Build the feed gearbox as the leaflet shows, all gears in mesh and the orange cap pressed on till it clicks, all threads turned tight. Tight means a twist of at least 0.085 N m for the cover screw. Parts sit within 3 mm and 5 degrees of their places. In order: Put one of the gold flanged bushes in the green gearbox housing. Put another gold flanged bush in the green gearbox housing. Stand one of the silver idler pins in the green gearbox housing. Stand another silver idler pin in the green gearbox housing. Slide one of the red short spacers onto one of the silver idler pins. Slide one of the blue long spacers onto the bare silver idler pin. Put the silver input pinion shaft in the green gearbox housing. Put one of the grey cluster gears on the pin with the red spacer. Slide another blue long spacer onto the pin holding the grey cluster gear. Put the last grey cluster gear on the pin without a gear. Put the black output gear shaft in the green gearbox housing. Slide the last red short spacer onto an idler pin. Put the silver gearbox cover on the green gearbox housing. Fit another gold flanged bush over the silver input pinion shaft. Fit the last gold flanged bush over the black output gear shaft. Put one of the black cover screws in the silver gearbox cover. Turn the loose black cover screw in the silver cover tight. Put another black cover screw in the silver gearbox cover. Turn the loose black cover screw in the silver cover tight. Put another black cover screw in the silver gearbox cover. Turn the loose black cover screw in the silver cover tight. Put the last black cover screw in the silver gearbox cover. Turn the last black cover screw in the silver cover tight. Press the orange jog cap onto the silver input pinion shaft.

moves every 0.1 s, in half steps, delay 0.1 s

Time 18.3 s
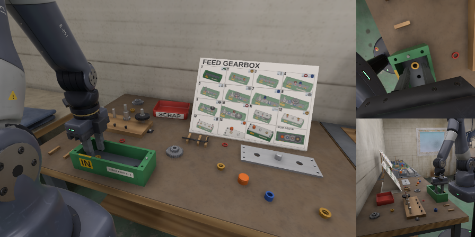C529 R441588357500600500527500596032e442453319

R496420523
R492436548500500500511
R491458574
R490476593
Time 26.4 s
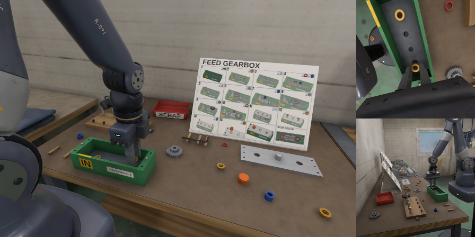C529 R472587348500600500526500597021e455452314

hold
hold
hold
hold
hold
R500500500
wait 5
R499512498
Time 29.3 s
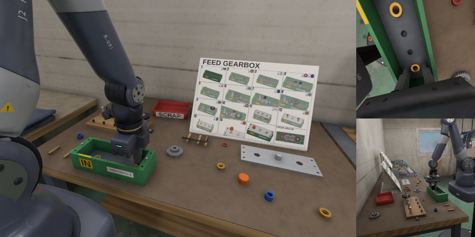C529 R472594348500600500526500596032e459456322

R500436500
R497420499
R496418506
R485426529
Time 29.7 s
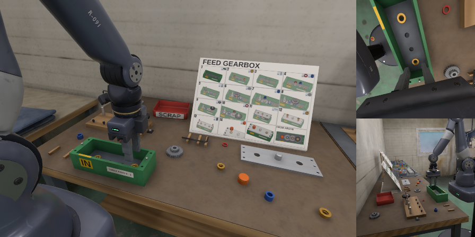C529 R471583348500600500526500596032e452451310

R471442555
R463458578
R458470588
R455478591
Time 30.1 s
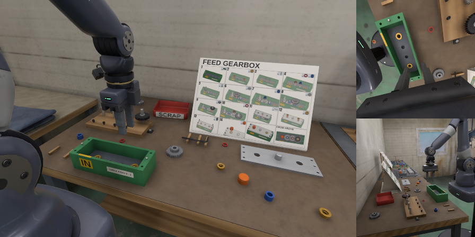C529 R464569362501600500526500596032e447449304

R455484591
R453490592
R454492594
R454496594
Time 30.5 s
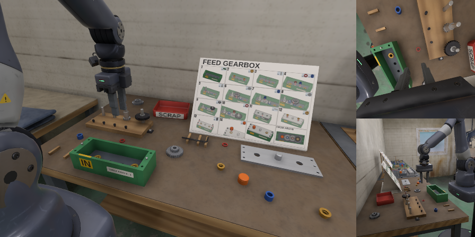C529 R454566382501600499526500596032e445452316

R454502594
R454508594
R456512593
R456520589
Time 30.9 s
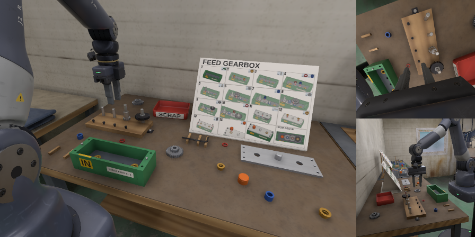C529 R443567403501600499526501596032e443458331

R457528584
R466538570
R476546551
R488540526
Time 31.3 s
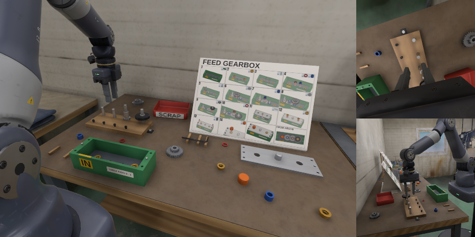C529 R434574420501600499526501596032e439469347

R496528508
R500518500
R501512497
R501506497
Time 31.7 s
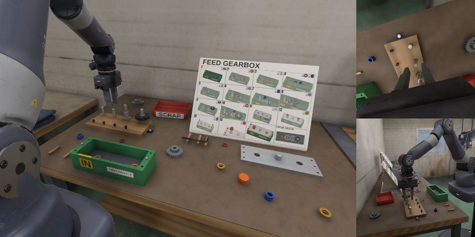C529 R433580423500600500526500596032e438473352

hold
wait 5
R503496497
hold
R500498496
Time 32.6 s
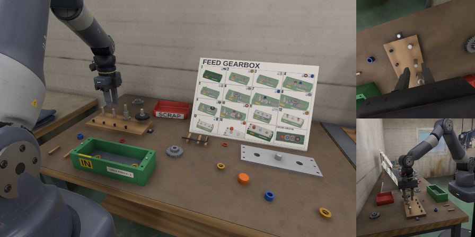C529 R433581422500600500526500596032e438473353

hold
hold
R502498499
hold
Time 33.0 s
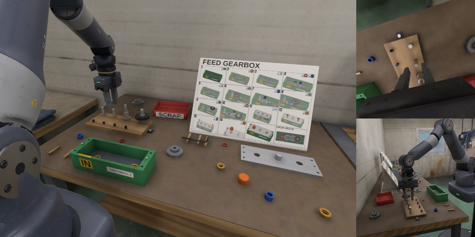C529 R433581422500600500526500596032e438473352

hold
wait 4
R501514497
R501530497
R501536497
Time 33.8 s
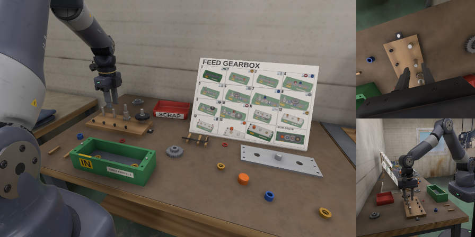C529 R433582422500600500526500596032e438474353

R502530499
R502516499
hold
hold
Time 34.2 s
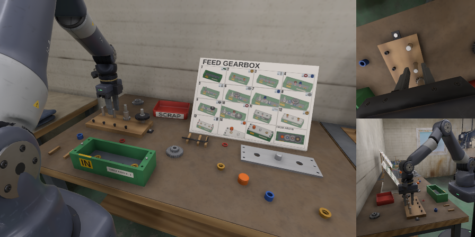C529 R433588422500600500526500596032e438477356

R501498497501500502468
hold
hold
hold
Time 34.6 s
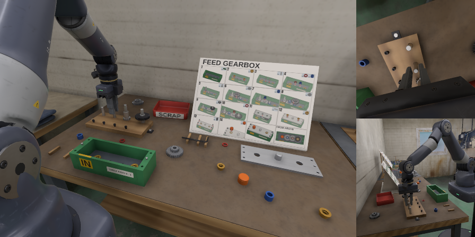C529 R433589422500600500526500596015e438477356

hold
hold
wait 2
R501466497
R502434493
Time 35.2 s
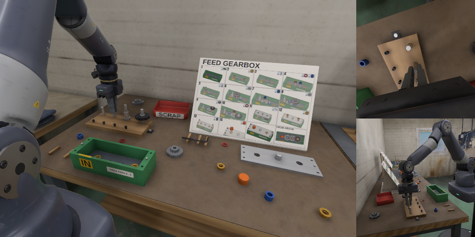C529 R433588422500600500526500596011e438477356

R508418469
R514418446
R519430425
R522442411
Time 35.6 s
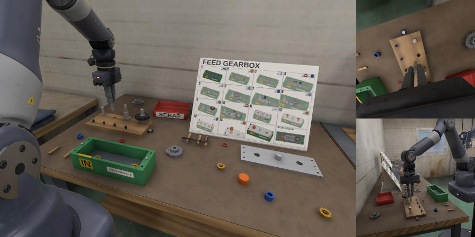C529 R435573417500600500526500596011e439467345

R525454401
R526462399
R526470397
R526476392
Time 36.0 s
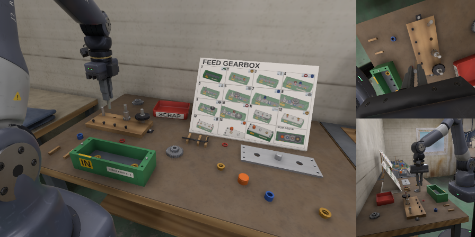C529 R440562396499600501526500596011e441455326

R526484392
R526490392
R527502394
R526516399499500498500
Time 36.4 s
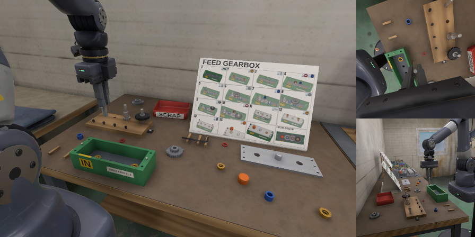C529 R446558373499600501526500596011e442449304

R523538417
R515558441
R508572469
R503574490
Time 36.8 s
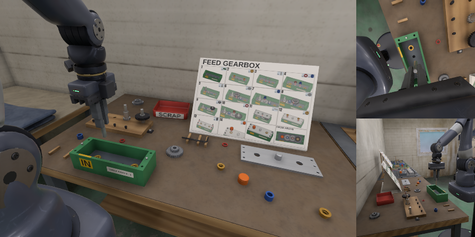C529 R451566355500600500526500596011e442448295

R502558499
R500538500
R500522500
R500514500
